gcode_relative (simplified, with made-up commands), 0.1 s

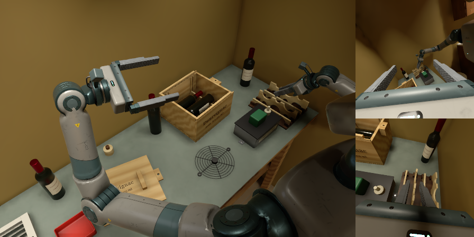R 613 -443 132, 64 14 -76, 26 -96 4, 32. L 512 208 528, 3 -99 -14, -96 1 -27, 128. Base. Camera -34 425 989, 61 -29 -73, -45 -90 -2

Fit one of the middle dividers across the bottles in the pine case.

T1 G91 G1 X-4.1 Y-2.3 Z-1.0 A-0.2 B1.8 C-0.1 S32.4
T2 G91 G1 X0.1 Y-0.3 Z0.0
